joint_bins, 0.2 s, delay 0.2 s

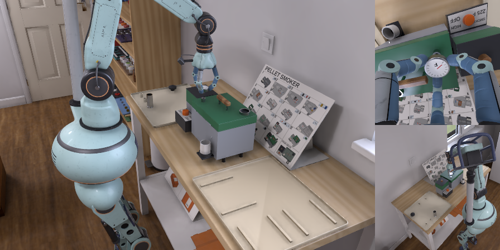R joints 15 6 116 1 55 -60, 382 -100 249, -1 0 -100, 71 70 -1, 35, tips 0 -26 146, 22 13 146, -22 13 146. Torso joints 321. Base. Camera -185 -1200 786, 36 79 -50, 91 -41 -1

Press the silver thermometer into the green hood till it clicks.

128 132 131 128 122 128 36 128 128 128 128 128 128 128 128 128 128 128 128 128
